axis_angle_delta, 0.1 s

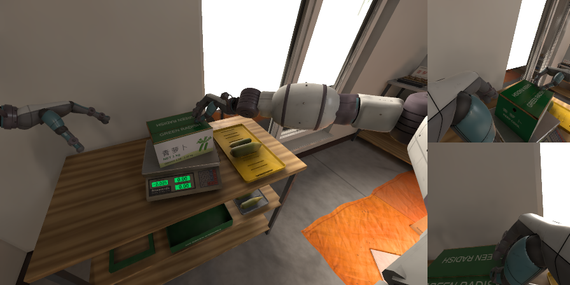R 776 -230 270, 28 67 -69, 96 -17 22, 14, tips 22 41 153, 30 75 155, 6 75 155. L 739 150 327, -27 -63 -72, -86 49 -11, 119, tips 21 14 152, 30 -130 153, 6 -131 154. Base. Head -24 39. Camera 157 -35 652, 71 -32 -63, -41 -91 0

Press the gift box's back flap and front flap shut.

right position: 0.1 0.0 -0.5; rotation: 0.02 1.00 0.03 0.4; gripper: 1.6; thumb: 0.0 0.0 0.0; index: 0.0 0.0 0.0; middle: 0.0 0.4 0.2
left position: 0.1 0.0 -0.1; rotation: 0.17 0.98 0.05 0.1; thumb: 0.0 0.0 0.0; index: 0.0 0.0 0.0; middle: 0.0 0.0 0.0
base: 0.0 0.0 0.0
head: 0.1 -0.1
